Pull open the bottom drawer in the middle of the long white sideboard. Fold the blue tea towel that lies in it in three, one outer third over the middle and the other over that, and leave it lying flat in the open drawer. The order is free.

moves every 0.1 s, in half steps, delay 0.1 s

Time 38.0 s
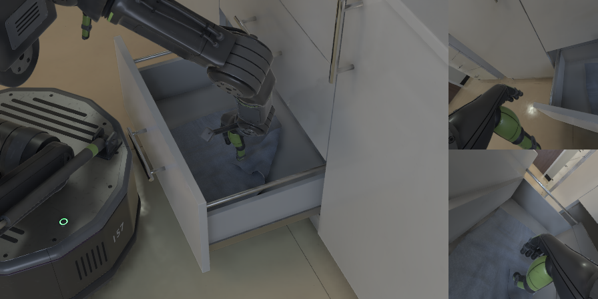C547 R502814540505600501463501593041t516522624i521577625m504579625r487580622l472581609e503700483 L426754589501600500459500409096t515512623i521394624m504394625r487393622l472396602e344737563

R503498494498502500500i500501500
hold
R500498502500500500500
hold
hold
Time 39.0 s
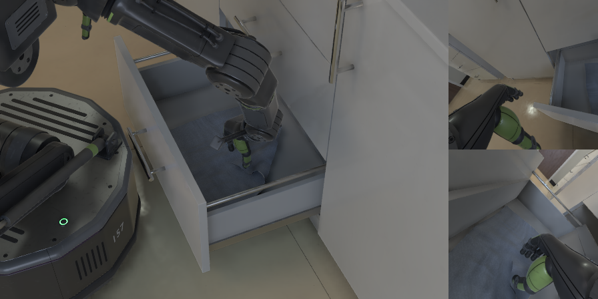C547 R504819540505600503448500585046t515517624i521578625m504578625r487578622l472580609e501704489 L426754589501600500460500409096t515512623i521394624m504394625r487393622l472396602e344737563

R501530510502476498500
R505528506502486498500
R509520493500494500500
R511508489
R507502491
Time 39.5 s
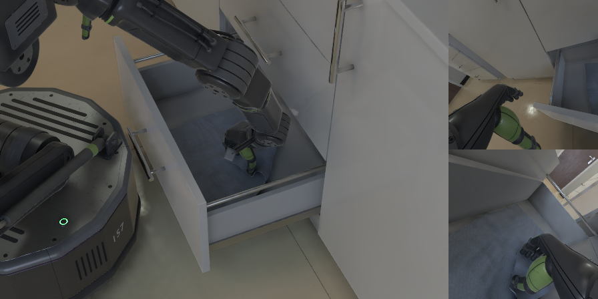C547 R506824540505600504439500580046t515517624i521578625m504578625r487578622l472580609e497711495 L426754589501600500459500409096t515512623i521394624m504394625r487393622l472396602e344737563

R502500496
hold
Rt501499500
hold
Rt500510500i500489500m500490500r500489500l500490500
R504500496t501511499i500494500m500497500r500495500l500495500
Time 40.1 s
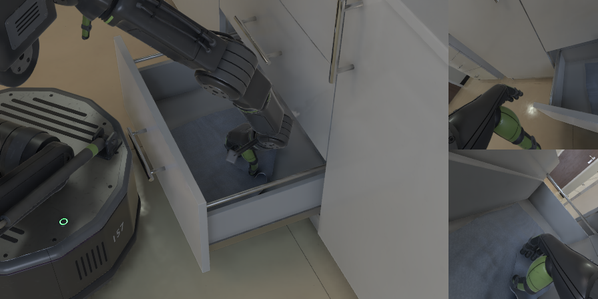C547 R506824539506600504439500580043t515518624i521576625m504576625r487576622l472578610e497711495 L426754589501600500460500409096t515512623i521394624m504394625r487393622l472396602e344737563

R505500493500500498500t502525494i500487497m500494498r500495500l500495500
R503500494t504536486i499482494m500491497r500496500l500496500
R504498496t503530488
R504498496t502518493i500488497m500491499r500494500l500494500
R504498496t501507498i500491498r500495500l500495500
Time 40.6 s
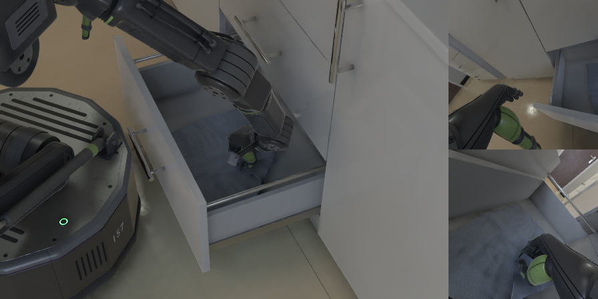C547 R507825538506600504440501580000t517549617i521562623m504563623r487566622l472568610e497711494 L426754589501600500459500409096t515512623i521394624m504394625r487393622l472396602e344737563

R502498498t500503500i500492499r500495500l500495500
Rt499499502i500494500m500498501r500495500l501495500
Rt499495503i500496500m500500501l501496500
Rt499493504i500498500m500500501r500497500l500496500
Rt499493503r500497500l500497500
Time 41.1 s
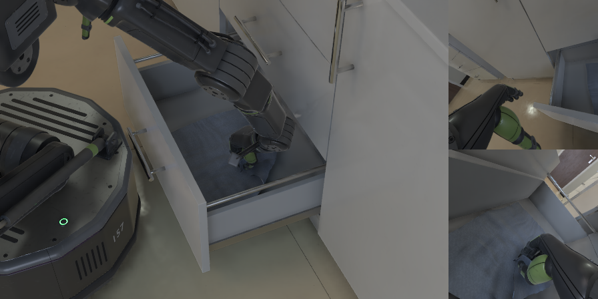C547 R507824538506600504440501580003t516542621i521559624m504562624r487560622l472561610e497711494 L426754589501600500459500409096t515512623i521394624m504394625r487393622l472396602e344737563

Rt499494503i500500501m500500501
R500498500t500495502i500501501r500498499l500498500
Rt500496501r500498499
Rt501505498i500496499m500497499r500498500l500498500
Rt502518493i499490496m500494498
Rt504529486i499484493m500491496
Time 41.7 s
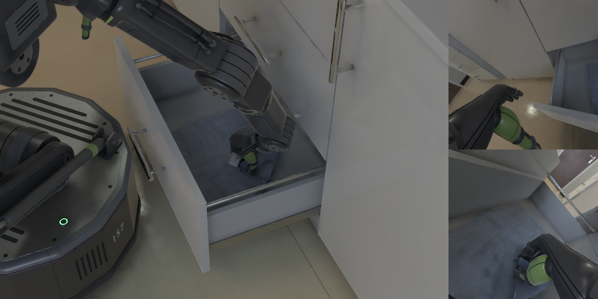C547 R507824538506600504439501580005t516540622i521558625m504560624r487557622l472558610e497711494 L426754589501600500459500409096t515512623i521394624m504394625r487393622l472396602e344737563

Rt503526486i499486494m500492497
Ri500484494r500499500
Rt504525487l500499500
Ri499482493m501494498r500498500
Rm501493498l500498500
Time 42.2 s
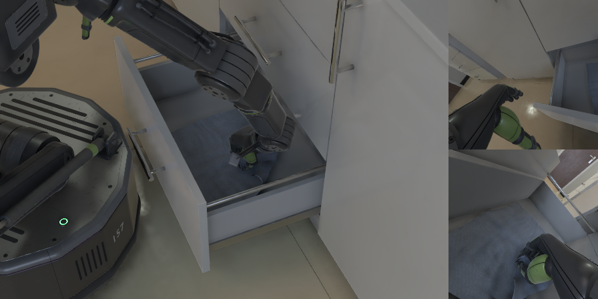C547 R507824537506600504439501580000t516547620i522558625m504557624r487555622l472557610e497711494 L426754589501600500459500409096t515512623i521394624m504394625r487393622l472396602e344737563

Rt504523487i498481492m501492497r500498500
Rl500498500
hold
hold
R498480504500510502500r500499500
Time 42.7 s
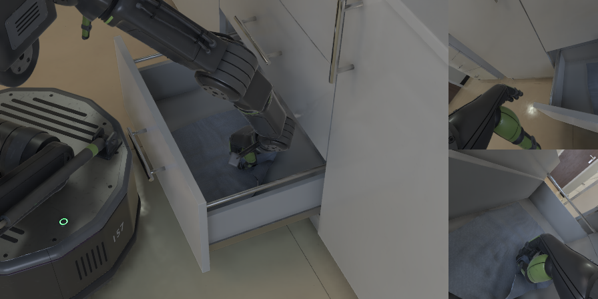C547 R507824538506600504439501580000t516548620i525557625m505557624r487553622l472555610e497711494 L426754589501600500459500409096t515512623i521394624m504394625r487393622l472396602e344737563

R497464510500522502500
R498460516500532502500
R496468520500536502500m500491497
R496474519500534500500
R498478516500528500500
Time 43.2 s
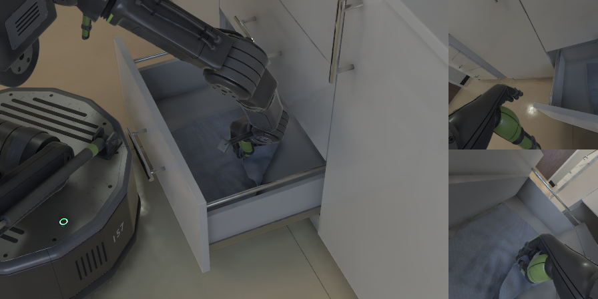C547 R506816542506600502463500593000t516548620i525556625m504557625r487553622l472555610e502703486 L426754589501600500459500409096t515512623i521394624m504394625r487393622l472396602e344737563

R499486508500516500500t503523488m500491496l500499500
R498494504500506500500
hold
Rt504523487i495482493r500499500
hold
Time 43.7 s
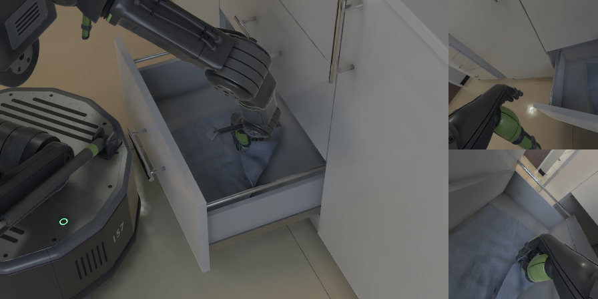C547 R506815543506600502470500595000t516549620i525556625m503557625r487553622l472554610e502702485 L426754589501600500459500409096t515512623i521394624m504394625r487393622l472396602e344737563

Rm501490496l500499500
Ri493483492r500499500
Rt504524486
Rt504524487i495482492
Rt507523487m502489495
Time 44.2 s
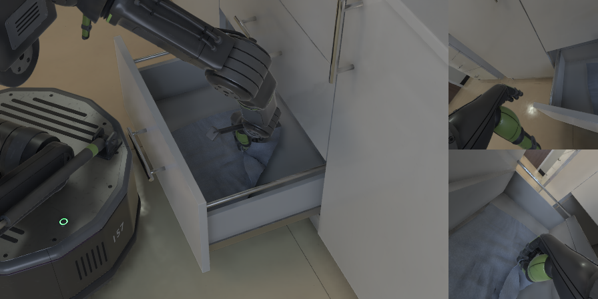C547 R506815543506600502470500595000t512550620i519557625m503558626r487551622l472553610e502702485 L426754589501600500459500409096t515512623i521394624m504394625r487393622l472396602e344737563

Ri500480491r500499500
Rl501499500
hold
Ri492487494m500487493
hold
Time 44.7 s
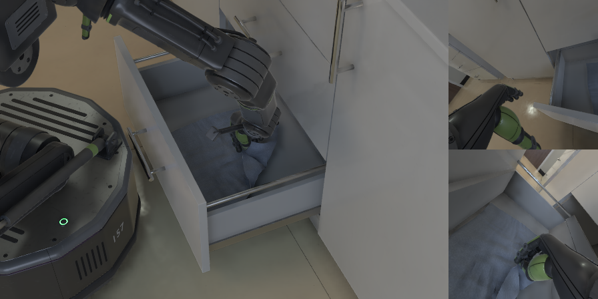C547 R506815543506600502470500595000t514551620i527549623m504559627r487551622l473552610e502702485 L426754589501600500459500409096t515512623i521394624m504394625r487393622l472396602e344737563

Ri494488494
Rt509521488i499484492
hold
hold
Ri497485493
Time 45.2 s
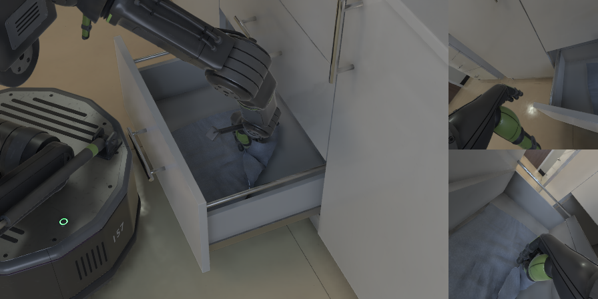C547 R506815543506600502470500595000t510552619i522551624m502560627r487551622l473552610e502702485 L426754589501600500459500409096t515512623i521394624m504394625r487393622l472396602e344737563

hold
Ri496489495
Rt504513492i497497499
Ri497495497
Ri499492495
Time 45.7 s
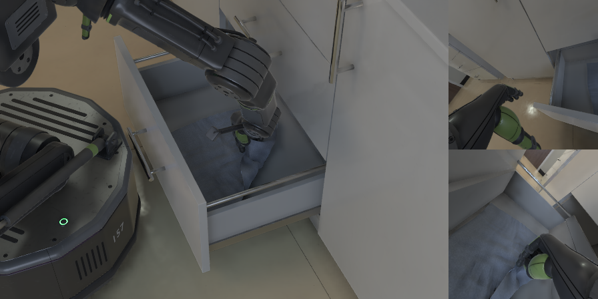C547 R506815543506600502470500595000t514559616i521545621m501557625r487550622l473552610e502702485 L426754589501600500459500409096t515512623i521394624m504394625r487393622l472396602e344737563

hold
Ri499492496
Rm504488495
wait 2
R504494498502508500500
R508486495504520498500
R511480489506530495500
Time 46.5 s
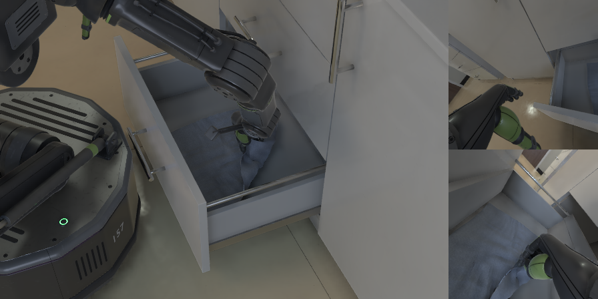C547 R507814542507600503476499597000t514559616i520545621m501557626r487550622l473552610e501702482 L426754589501600500459500409096t515512623i521394624m504394625r487393622l472396602e344737563

R511478489506536495500
R513478487508538495500
R513476489508536495500
R517478488508536495500
R519478490510538495500
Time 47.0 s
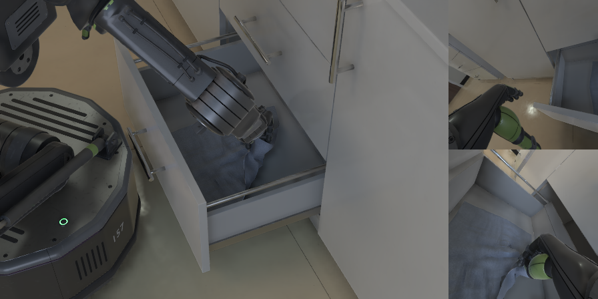C547 R511808539513599506509493599000t514559616i520545621m501558626r487550622l473552610e492706465 L426754589501600500460500409096t515512623i521394624m504394625r487393622l472396602e344737563

R519482488510538495500
R521482488510538495500
R521484490512536495500
R521486490512536495500
R521490490511536493500
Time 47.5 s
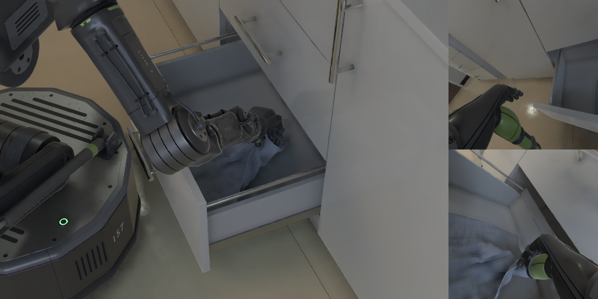C547 R517804536520597510545482588000t514559616i520545621m501558626r487550622l473552610e472716455 L426754589501600500459500409096t515512623i521394624m504394625r487393622l472396602e344737563

R521490490511536493500
R521490490512536495500
R521490490512536495500
R519492492512534495500
R515492492510530495500
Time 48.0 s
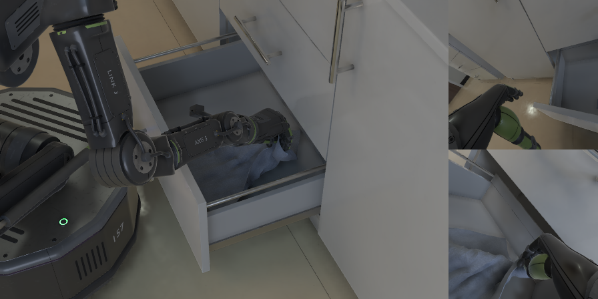C547 R522802533528595513569471566000t513559617i520544621m501559627r487550622l473552610e450728459 L426754589501600500459500409096t515512623i521394624m504394625r487393622l472396602e344737563

R512494495506520497500
hold
hold
hold
hold
R493506507496488502500
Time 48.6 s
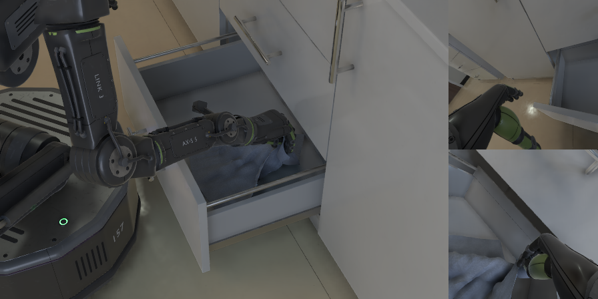C547 R523801533529595513572469562000t513559617i520544621m502559627r487550622l473552610e445731462 L426754589501600500459501409096t515512623i521394624m504394625r487393622l472396602e344737563

R485514512492478505500
R481518512489470507500
R479520512487468509500
R479520514487466509500
R477522516489464507500
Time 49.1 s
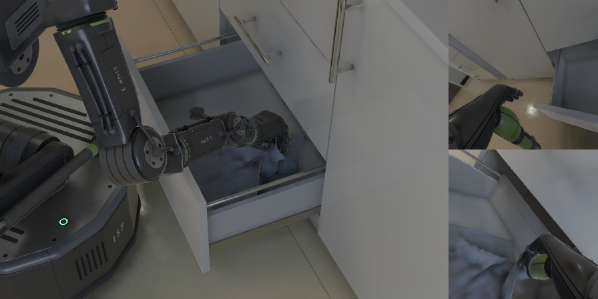C547 R518807536520598510553481583000t513559616i520545621m502559627r487550622l473552610e463723457 L426754589501600500459501409096t515512623i521394624m504394625r487393622l472396602e344737563

R477520516489464507500
R478520518489464507500
R478520520491464507500
R478520520491464507500
R478518520493464507500r500499499
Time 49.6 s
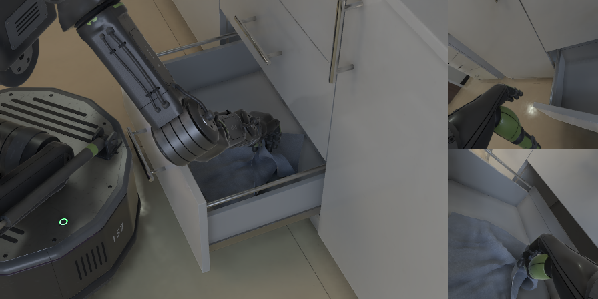C547 R512813541511599506523492597000t513559616i520545621m502559627r487550622l473552610e484714464 L426754589501600500460501409096t515512623i521394624m504394625r487393622l472396602e344737563

R478518522492464505500
R476520522492464505500
R476518520492464505500
R474518519494462505500
R469518515494462503500
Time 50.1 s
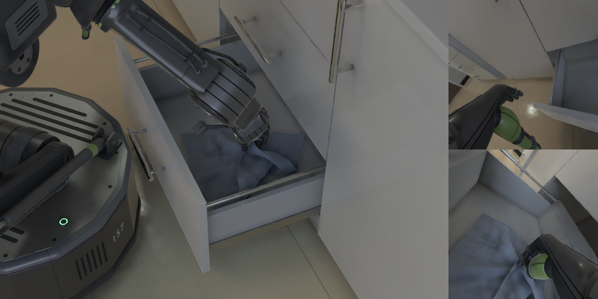C547 R506818546507600504493497600000t513559616i520545621m502559627r487549621l473552610e497708481 L426754589501600500459501409096t515512623i521394624m504394625r487393622l472396602e344737563

R465516512494462501500
R463514508496464500500
R462512506498468500500
R468510503498472500500
R482504502498482500500
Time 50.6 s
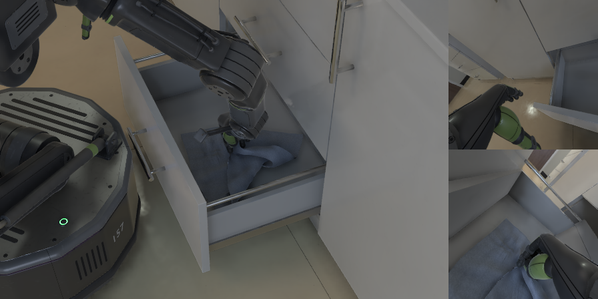C547 R497822548505600502461500592000t513559616i520545621m502559627r487549621l473552610e499707492 L426754589501600500460500409096t515512623i521394624m504394625r487393622l472396602e344737563

hold
R498500500
hold
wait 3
Rt504504497i500499499m503492495r500506501l498505501
Rt502480506i501517504m502506498r499518502l498512501
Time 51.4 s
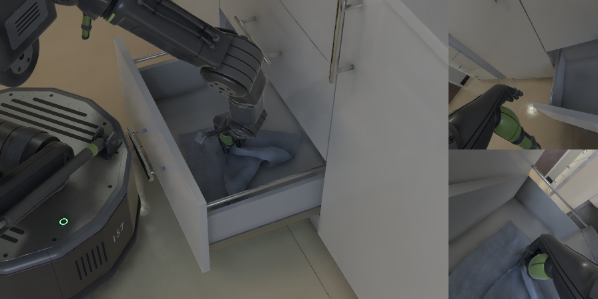C547 R497822548505600502460500592000t513559616i520545621m502559627r487550621l473553610e499707493 L426754589501600500460500409096t515512623i521394624m504394625r487393622l472396602e344737563

Rt501465508i501529505m502515499r499529501l498522501
Rt500455509i501528505m502520499r501522500l501523499
Rt502456507m502517499r501511499
Rt502480501i500512500m501508499r501505499l502509499
Rt501494500m500502500l501504499
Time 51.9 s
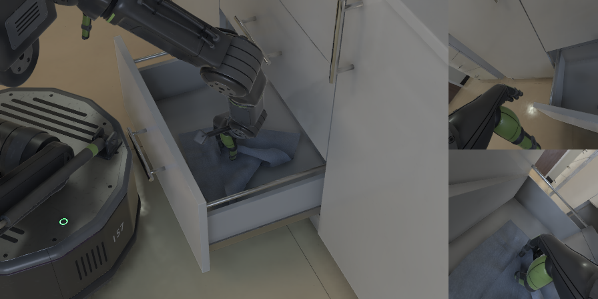C547 R497822548505600502460500592049t514513624i522574626m504580625r488577622l472579610e499707493 L426754589501600500459500409096t515512623i521394624m504394625r487393622l472396602e344737563

Rt501501500
hold
Rl500501500
R500498500t500501500
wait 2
R500496500
R500480500
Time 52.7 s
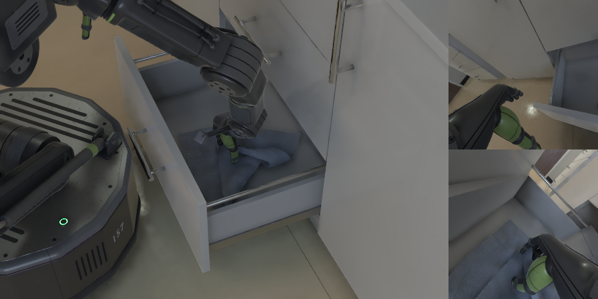C547 R497822548505600502460500592050t515514624i521579625m504580625r488580622l473582609e500707493 L426754589501600500459500409096t515512623i521394624m504394625r487393622l472396602e344737563

R500460500
R503448494500508500500
R507444487500518502500
R510452481500528504500
R512464477502534504500
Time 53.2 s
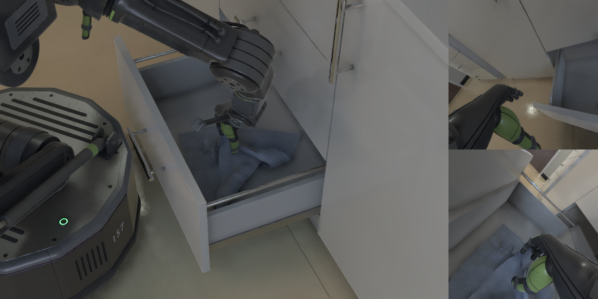C547 R498810546504600502472499596050t515514624i521579625m504580625r488580622l473582609e504698484 L426754589501600500459500409096t515512623i521394624m504394625r487393622l472396602e344737563

R514472475502536504500
R516474474502536504500
R516474476500536502500
R516474474500536502500
R516472476502536502500
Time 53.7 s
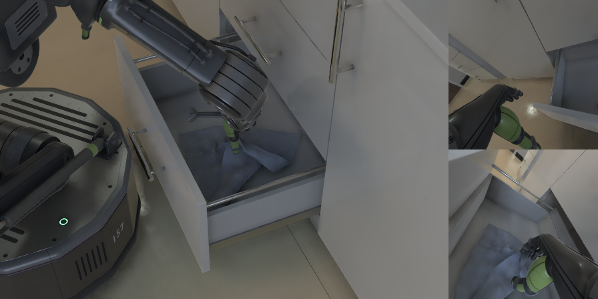C547 R502802538502600502508498600050t515514624i521579625m504580625r488580622l473582609e498697466 L426754589501600500459500409096t515512623i521394624m504394625r487393622l472396602e344737563

R518472476502536502500
R516474476502534502500
R514478481502528502500
R509486487500518502500
hold
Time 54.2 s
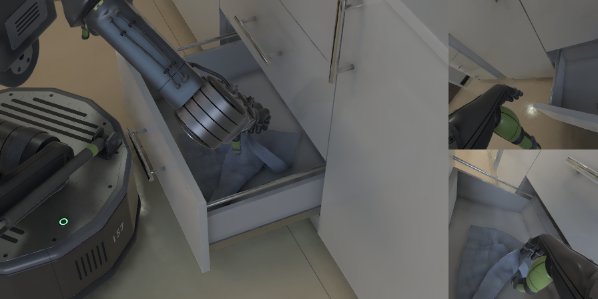C547 R505797533501600503532497595050t515514624i521579625m504580625r488580622l473582609e491698455 L426754589501600500459500409096t515512623i521394624m504394625r487393622l472396602e344737563

hold
hold
hold
hold
hold
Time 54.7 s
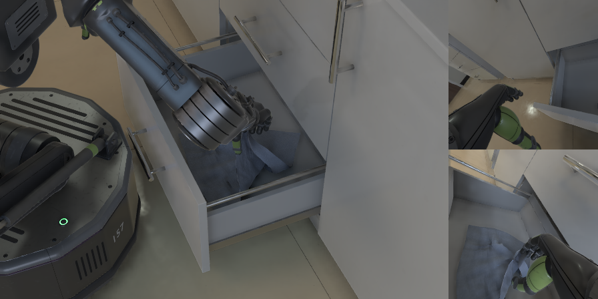C547 R505797533501600503532497595050t515514624i521579625m504580625r488580622l473582609e490698455 L426754589501600500459501409096t515512623i521394624m504394625r487393622l472396602e344737563

hold
hold
hold
hold
hold
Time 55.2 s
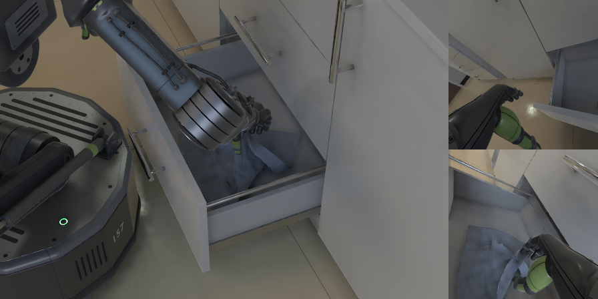C547 R505797533501600503532497595050t515514624i521579625m504580625r488580622l473582609e490698455 L426754589501600500459501409096t515512623i521394624m504394625r487393622l472396602e344737563

hold
hold
hold
hold
hold
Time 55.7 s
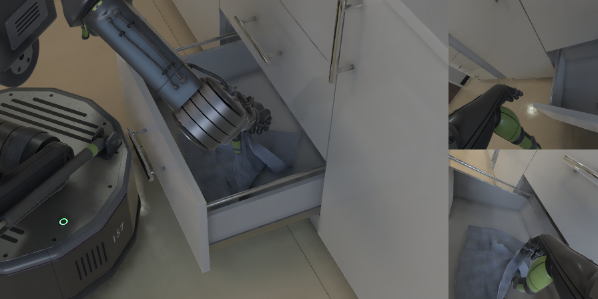C547 R505797533501600503532497595050t515514624i521579625m504580625r488580622l473582609e490698455 L426754589501600500459500409096t515512623i521394624m504394625r487393622l472396602e344737563

hold
hold
hold
R495520513498490500500
R488542525498480500500
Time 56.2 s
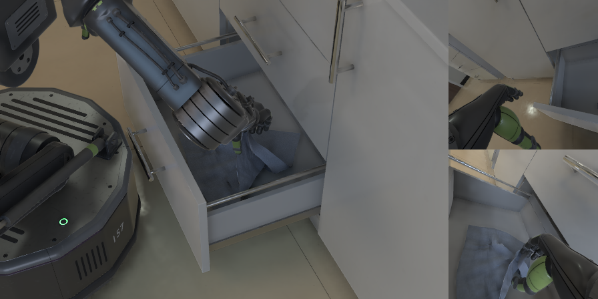C547 R505799534501600503529497596050t515514624i521579625m504580625r488580622l473582609e491699456 L426754589501600500459501409096t515512623i521394624m504394625r487393622l472396602e344737563

R483558536498472500500
R480564538496468500500
R481562534496468498500
R482558526498470498500
R481552516498472500500
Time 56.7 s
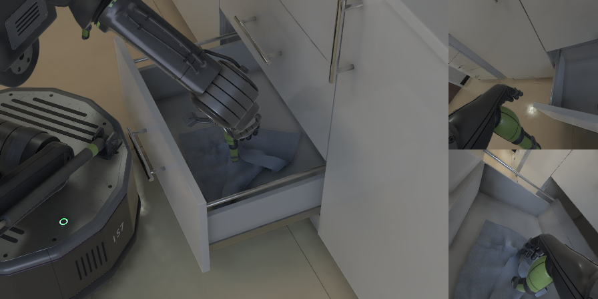C547 R500815543501600500502500600050t515514624i521579625m504580625r488580622l473582609e497706476 L426754589501600500459501409096t515512623i521394624m504394625r487393622l472396602e344737563

R485544512498476500500
R490526505500486500500
hold
hold
hold
